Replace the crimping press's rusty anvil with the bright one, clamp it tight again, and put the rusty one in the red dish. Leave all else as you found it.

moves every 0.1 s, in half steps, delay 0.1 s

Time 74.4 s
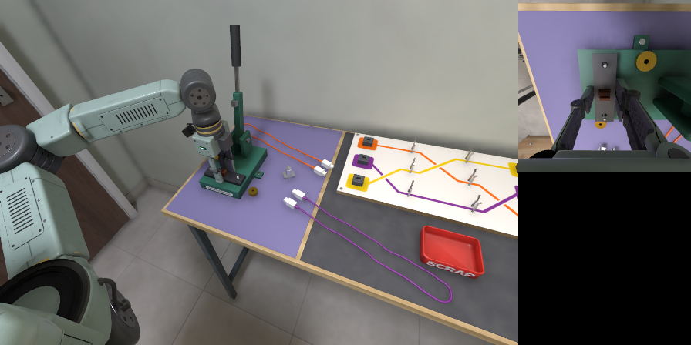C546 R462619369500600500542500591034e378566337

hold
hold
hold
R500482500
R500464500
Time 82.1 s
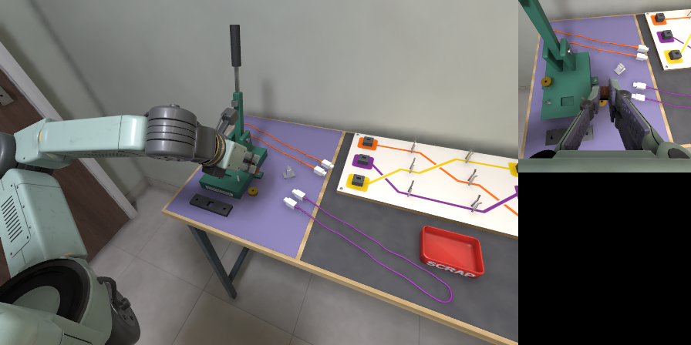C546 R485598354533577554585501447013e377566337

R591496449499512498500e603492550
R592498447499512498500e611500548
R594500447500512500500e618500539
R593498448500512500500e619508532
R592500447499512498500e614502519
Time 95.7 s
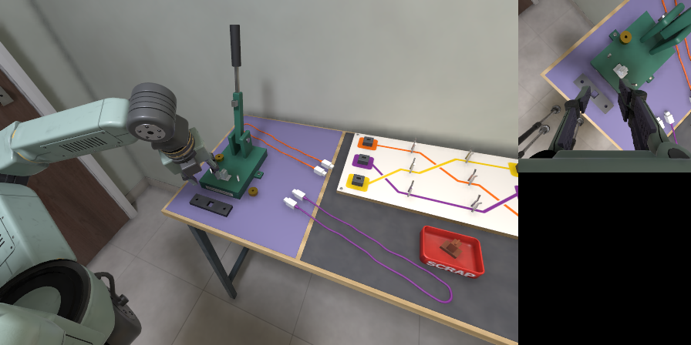C546 R454605354500594534590485540046e366567327

R497506490483466494500
R495508491483466494500
R495510491483466494500
R498512492483466494500
R499514494484468495500
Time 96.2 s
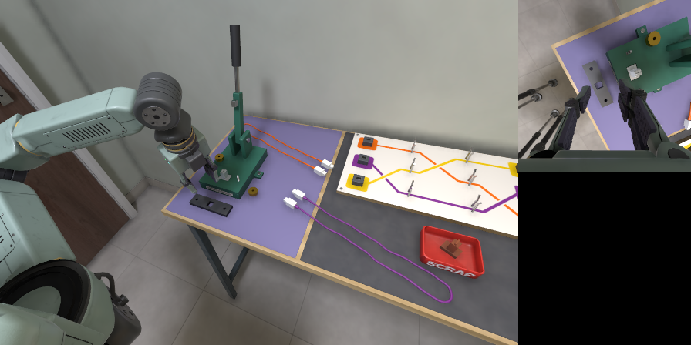C546 R453607351497598518572489568046e367564327

R498518497484468495500e500508504
R498522497483466494500e497512504
R499520498485468494500e497510502
R499516498488472495500
R501516497492482498500
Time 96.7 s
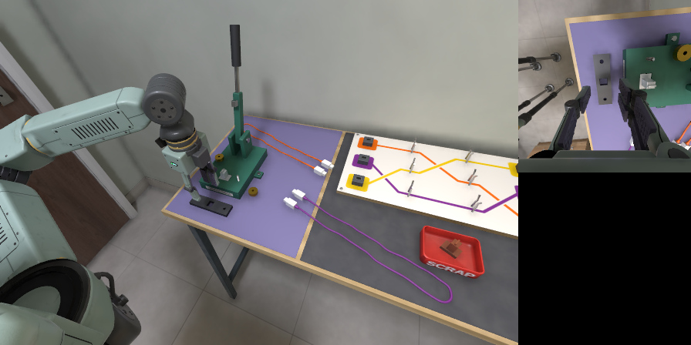C546 R453612350499600503548498588046e367566328

R502516499495492498500
R500512500
hold
hold
hold
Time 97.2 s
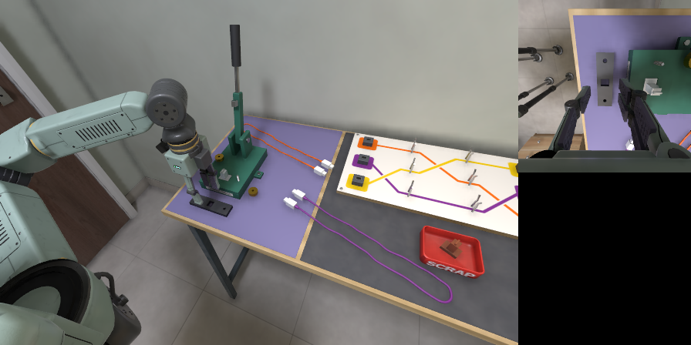C546 R453615350500600500543500591046e366567328

R500528500500500500497
R501556502
R501558502
R500542500
R499522498
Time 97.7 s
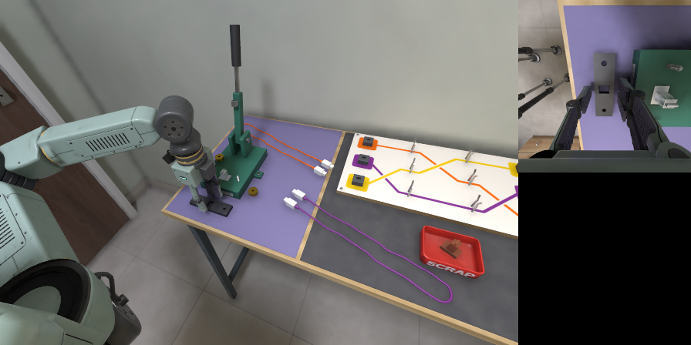C546 R453624350500600499542501591043e365571329

R500510500
hold
R500500500
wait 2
R500500500500500500460
R500500500500500500460
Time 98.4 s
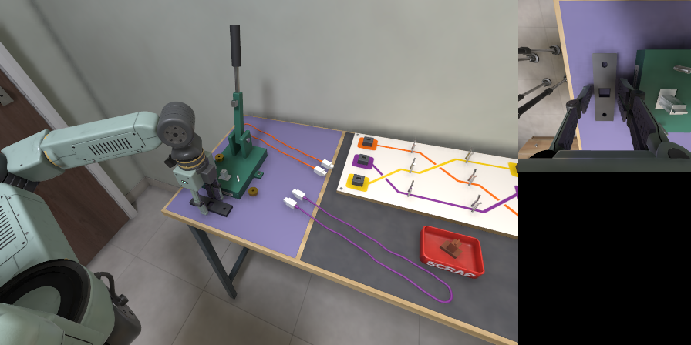C546 R453627350500600500543500591043e365572329

R500500500500500500460
R500500500500500500462
hold
hold
hold
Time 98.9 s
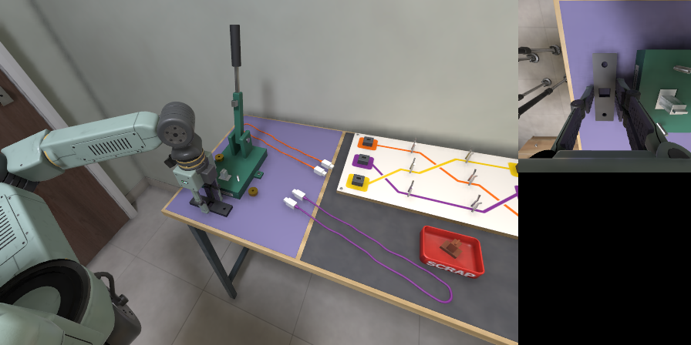C546 R453627350500600500542500591034e365572329

hold
R500486500
R500460500
R504430507e509474500
R508408518e519466505
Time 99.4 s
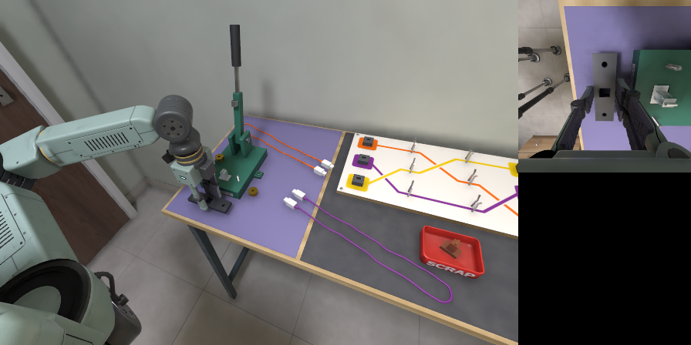C546 R453621350500600500543500591033e365570328

R521418546
R536454574
R542488584
R534510568
R518516540
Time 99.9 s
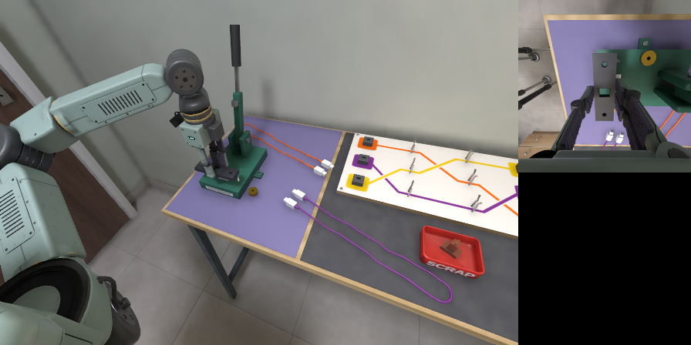C546 R460608366500600499543501590033e376563335

R507516517
R502512503
hold
hold
hold
R498506501
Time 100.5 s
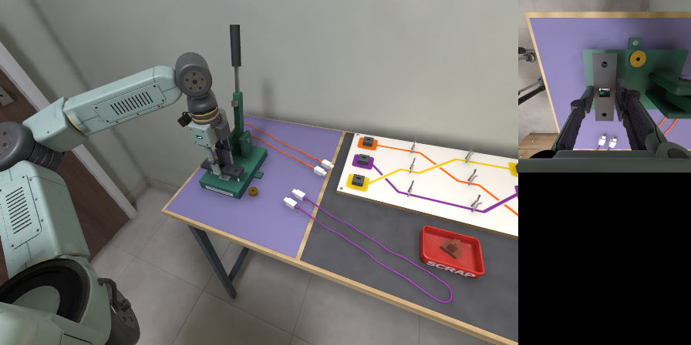C546 R462611369500600500543500591033e379565337

R498514501
R500518500
R499516498
R499508498502500499500e497512502
hold
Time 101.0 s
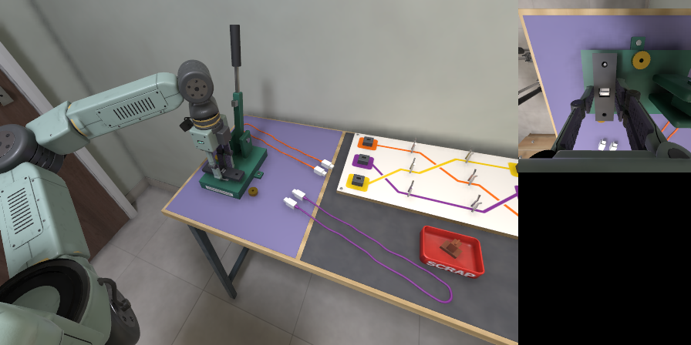C546 R462615369500600500542500591033e378566338

R500498500
hold
R500500500
R500508500
R500518500
R500520500
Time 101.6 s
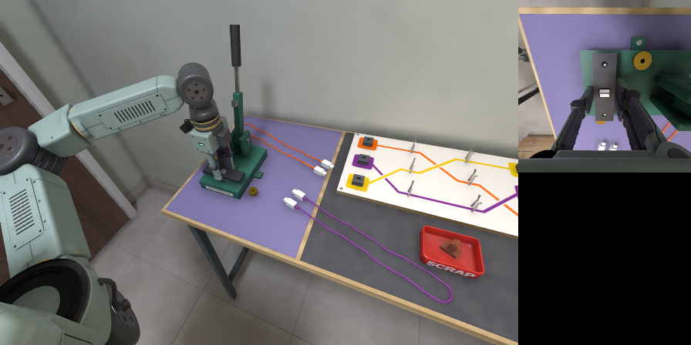C546 R462617369500600500542500591033e378568338

R500514500
R500506500
hold
hold
R500504500500500500510
R500504500500500500508
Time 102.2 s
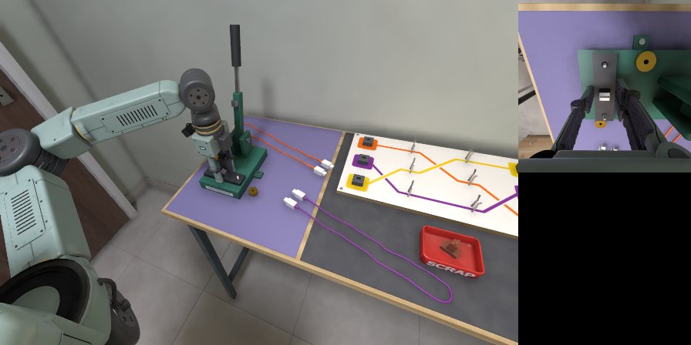C546 R462619369500600500542500591033e377569338

hold
hold
hold
hold
R500486500
R500462500
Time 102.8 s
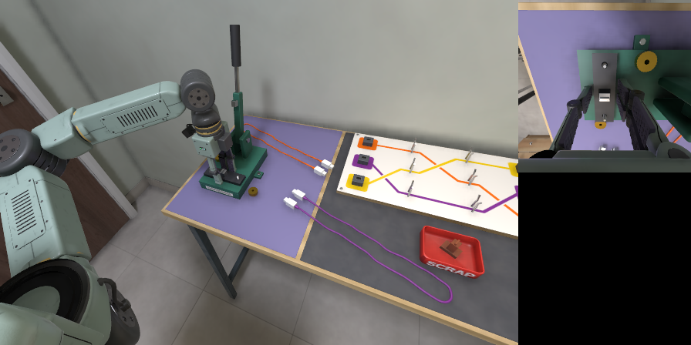C546 R462620369500600500542500591042e377569338

R512450493500504500500
R532456480500516500500
R553472468501524502495
R571492458500524500500
R572512457500522500500
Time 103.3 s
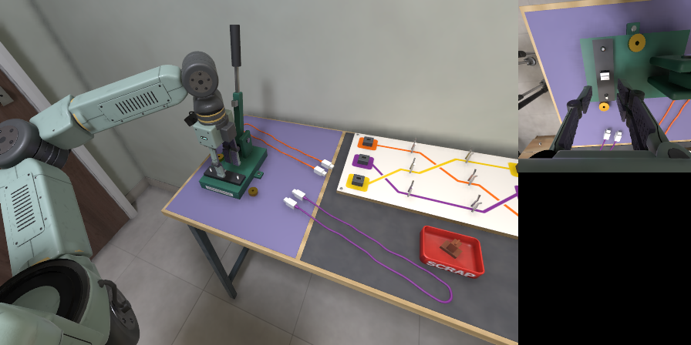C546 R468610366500600500551500586042e383564340

R564528462500522500500e549514530
R544536473500516500500e534520524
R519538489
R505530497499502498500
R500516500
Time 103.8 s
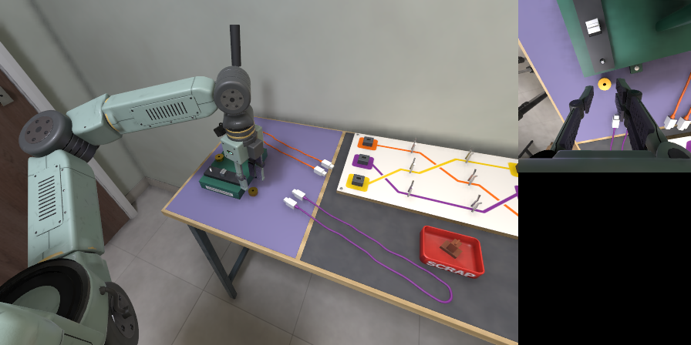C546 R482615358499600501564500577037e393566346

hold
hold
R500502500
hold
hold
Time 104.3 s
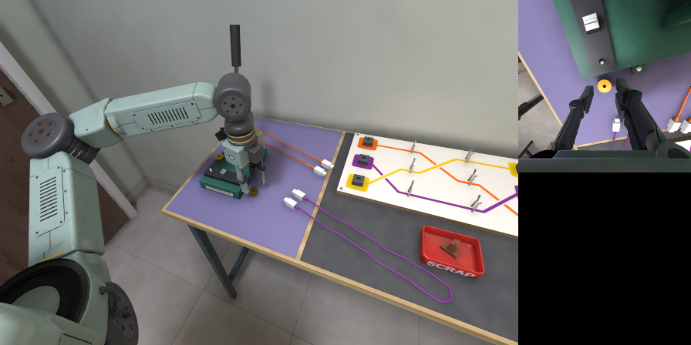C546 R482619358500600500564500577037e393567346

hold
R498516501
R498534501
R500534500
R500526500
R500514500
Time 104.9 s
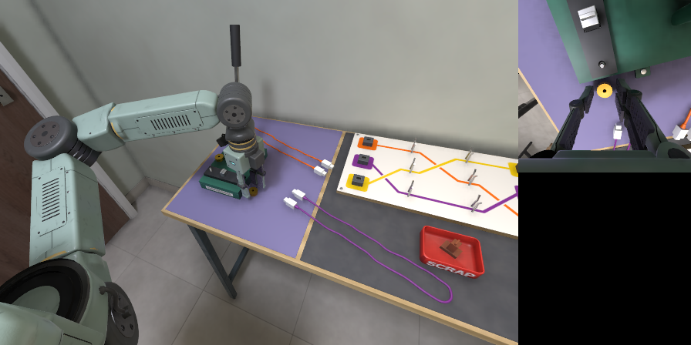C546 R482623358500600500564500577037e392570347

R500506500
R500502500
R500502500
hold
hold
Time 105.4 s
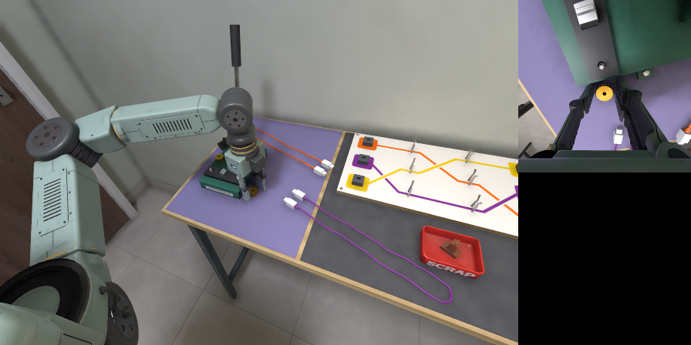C546 R482626358500600500564500577037e392570347

hold
R500500500500500500463
hold
hold
hold
hold
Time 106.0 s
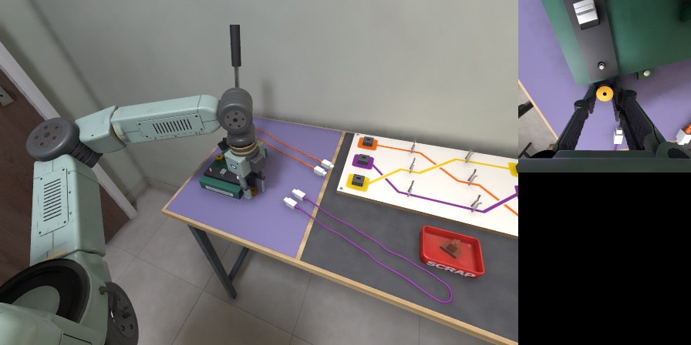C546 R482626358500600500564500577026e392571347

hold
hold
hold
R500486500
R500462500
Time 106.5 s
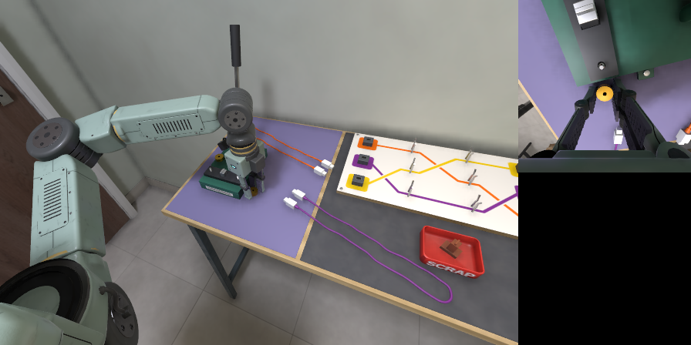C546 R482626358500600500564500577025e392571347

R494436506500502500500
R483418514500506500500
R465432524498506501500
R451466534498506501500e469504485
R458498531e470518491
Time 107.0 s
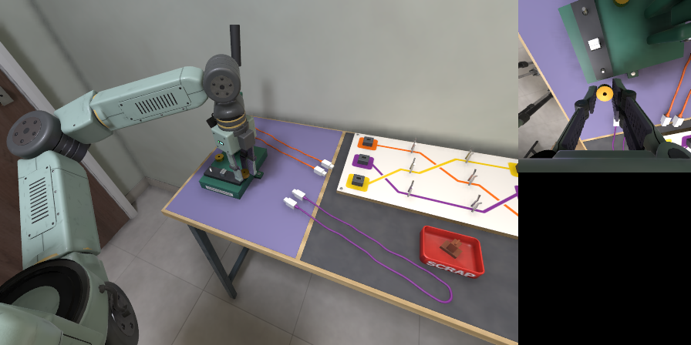C546 R478611360500600500566500575025e390564344

R477514517501502502500
R494514506
R498508501
R500502500
hold
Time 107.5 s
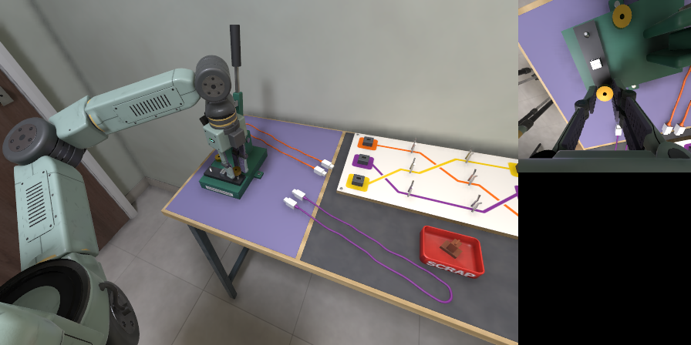C546 R472612365499600500568500573025e386567343

hold
R500510500
R500520500
R500516500
hold
hold
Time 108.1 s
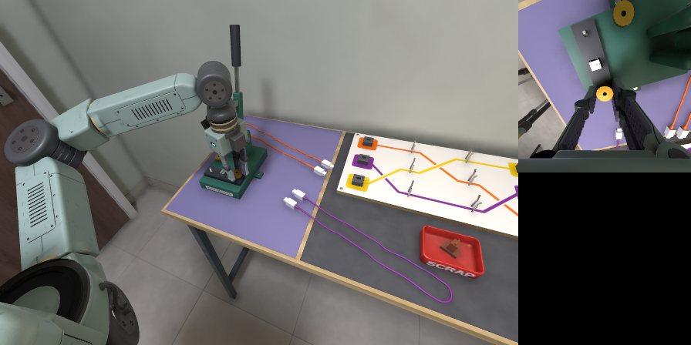C546 R472615365499600500568500573025e386568343

R500500500500546500500
R500502500500592500500
R500504500500606500500e499510503
R500500500500606500500
R500500500500608500500e498492497
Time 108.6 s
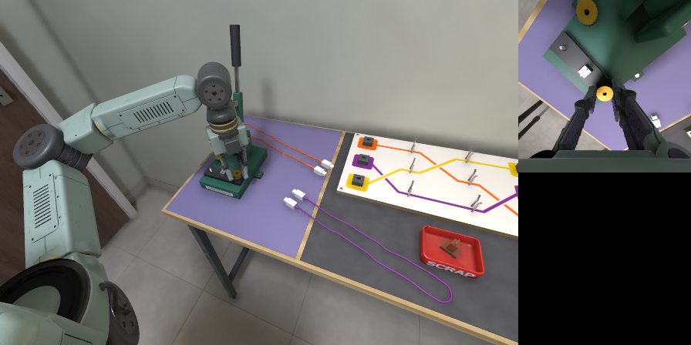C546 R472615365500600500596500530025e386571344

R500500500498608501500
R500500500500608500500e501506502
R500500500500606500500e499496498
R500502500500606500500
R500502500500604500500e501492497
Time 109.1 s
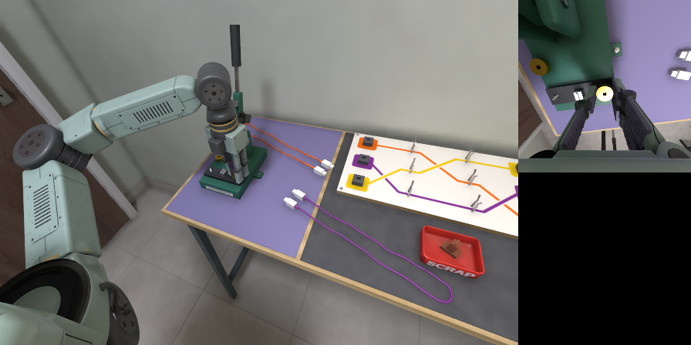C546 R472615365500600500576500435025e386571344

R500502500498606501500
R499502498500606500500e501506502
R500502500500608500500e499498498
R500502500500604500500
R498502501501606502500e499494498
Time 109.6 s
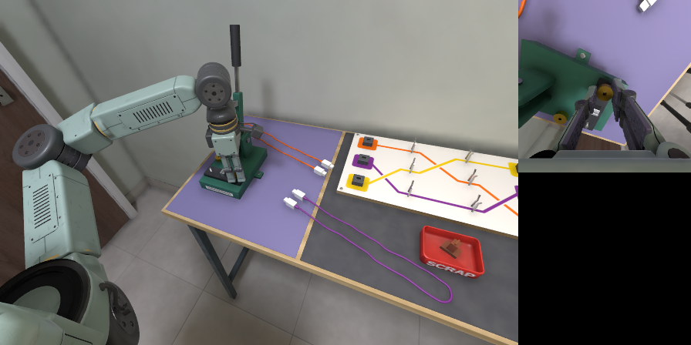C546 R472615365500600500489500401025e386571344

R498502501501604502500e499494498
R498502501500608500500e501506502
R498502501500606500500e500502500
R498502501501606502500
R498502501501606502500e499494498
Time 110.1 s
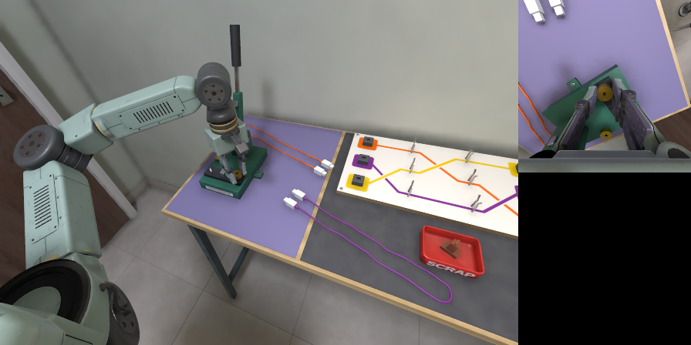C546 R472615365500600500411500454025e386572344

R498502501500604500500e501492497
R498502501501608502500e500500500
R498502501501606502500e500500500
R498502501500598500500e501504502
R498502501501562502500
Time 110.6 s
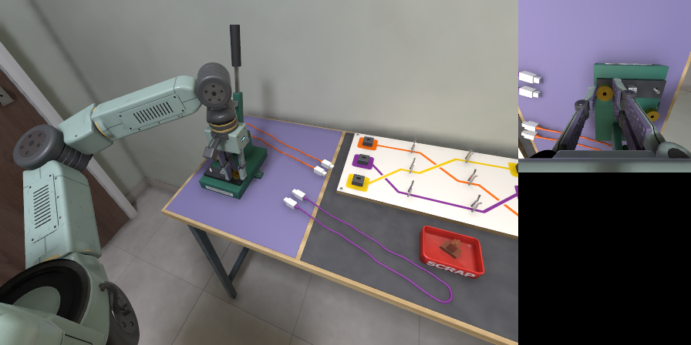C546 R472615365500600500413500549025e386572344

R498502501501524502500
hold
hold
R498502501500452500510
R498502501500406500508
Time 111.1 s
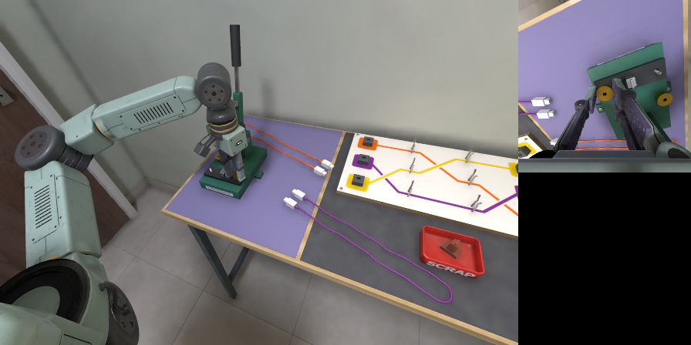C546 R472615365500600500430500571025e386573345

R500502500500388500500
R502500499500388500500
R500498500500386500500
R500498500500388500500e501478490
R500500500500388500500e502486495
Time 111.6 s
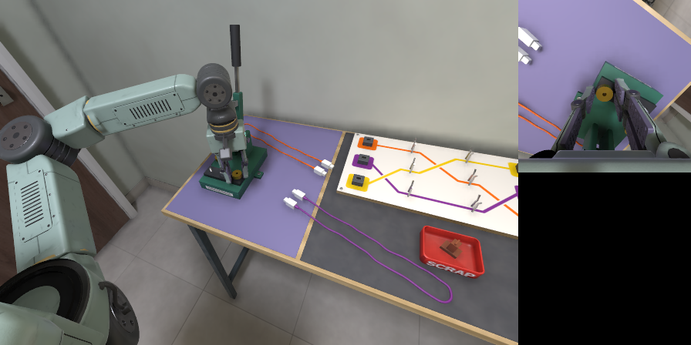C546 R472616365500600500401500483033e385564341

R500500500500388500500e501502502
R500500500500388500500e500498500
R500500500500388500500e499508503
R500500500500386500500
R500500500500388500500e501504502
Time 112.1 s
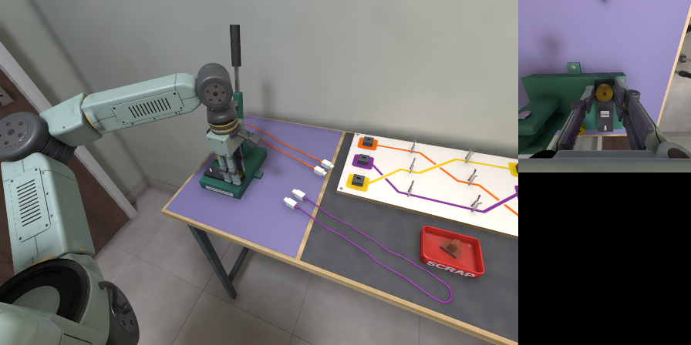C546 R472616365500600500466500406033e385563341

R500498500500386500500e500500500
R501500502500388500500e499508503
R498500501500388500500e499496498
R500500500500388500500e499496498
R500500500501386502500e501492497
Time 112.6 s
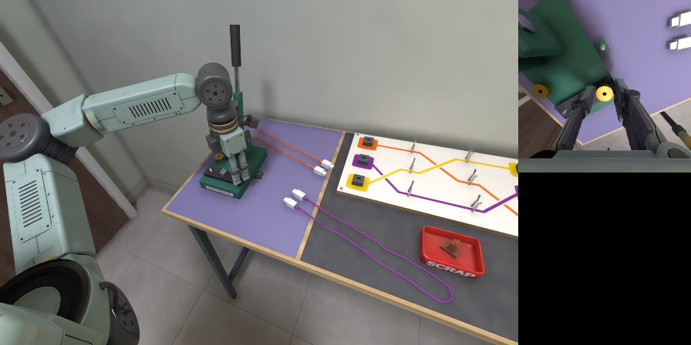C546 R472616365500600500555500417033e385563341

R500500500500386500500e500502500
R500500500500388500500e500500500
R500500500500386500500e500500500
R500500500500386500500e500500500
R500500500500388500500e501504502
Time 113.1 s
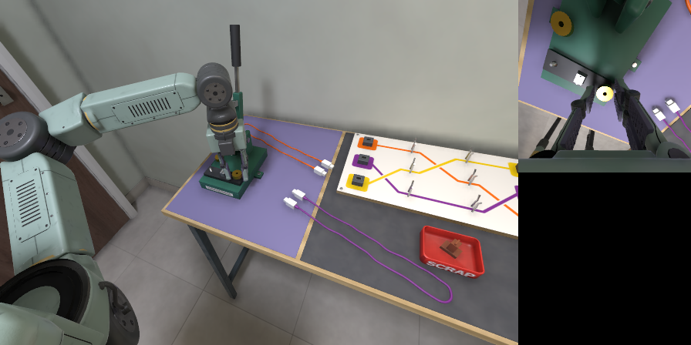C546 R472616365500600500599500517033e385562341

R500500500500388500500e500500500
R500500500500402500467
R500498500500478500500
R500498500500564500500e501528513
R500502500500604500500
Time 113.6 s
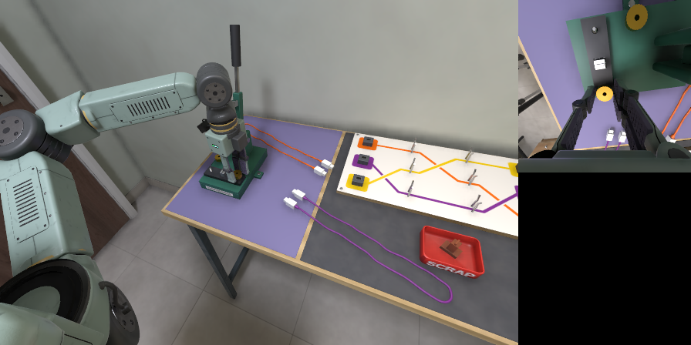C546 R472615365500600500555500583030e385561340

R500502500500614500500
R500502500500614500500
R500502500500616500500
R500502500500614500500e502510503
R500502500500612500500
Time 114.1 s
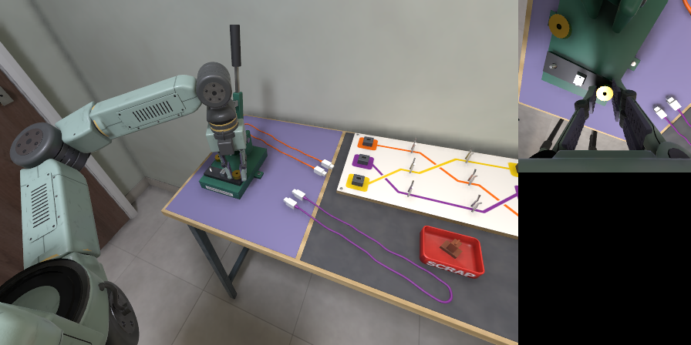C546 R472615365500600500600500492025e386571344

R500502500500614500500e499496498
R500502500500614500500
R499502498500612500500e499496498
R500502500500614500500e499496498
R499502498500614500500e500502500
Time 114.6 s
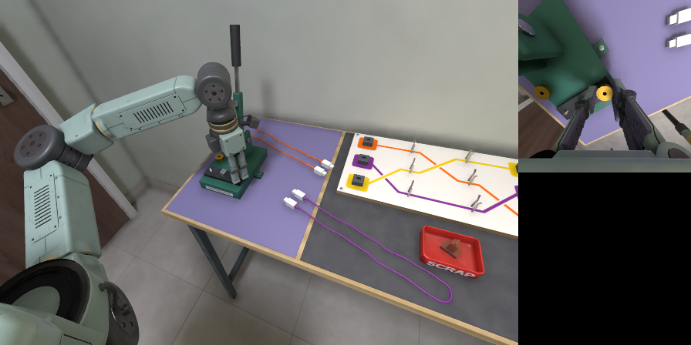C546 R472615365500600500543500410025e386572344

R500502500500612500500e499498498
R500502500500612500500
R500502500501614502500e499496498
R500502500501612502500e500498500
R500502500500614500500e499496498
